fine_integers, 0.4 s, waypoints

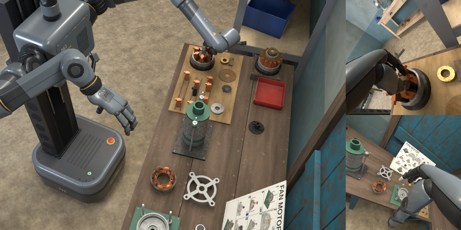R 478 -288 1184, 0 0 -100, 100 0 0, 96, tips 17 -13 122, 29 106 124, 6 107 125, -18 107 121. L 562 434 890, -19 -5 -98, 66 -75 -9, 1, tips 17 -35 123, 25 -59 124, 6 -45 63, -14 -42 56. Base. Camera 879 -875 2143, -21 56 -80, 91 41 5
47837,-28820,118443,-22210,-22211,13,9600,1683,-1269,12194,2906,10595,12350,560,10698,12462,-1797,10678,12109,56205,43393,89043,-28989,-11085,2970,87,1679,-3467,12350,2458,-5896,12448,560,-4512,6292,-1353,-4248,5631,0,0,0

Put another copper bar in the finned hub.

47894,-28789,118461,-22208,-22213,9,9600,1682,-1267,12195,2905,10594,12350,560,10697,12462,-1797,10677,12109,56117,43369,89118,-28986,-11085,2963,604,1650,-3042,12361,2468,-6298,12448,560,-4520,6293,-1328,-4159,5704,15,0,-6
